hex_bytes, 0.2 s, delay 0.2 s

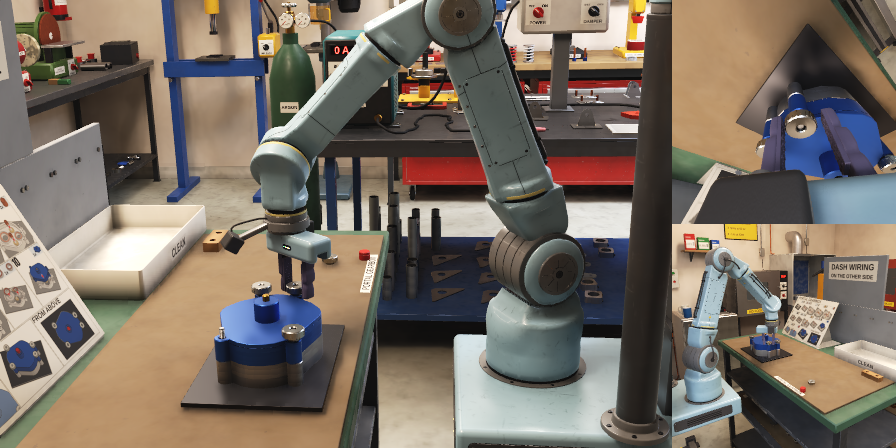R -87 463 1183, -1 100 -1, 70 0 -72, 37. Base. Camera 563, -1 30 95, 100 3 0

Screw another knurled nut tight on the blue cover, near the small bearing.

7A58117FB8057F728E7BB800800800
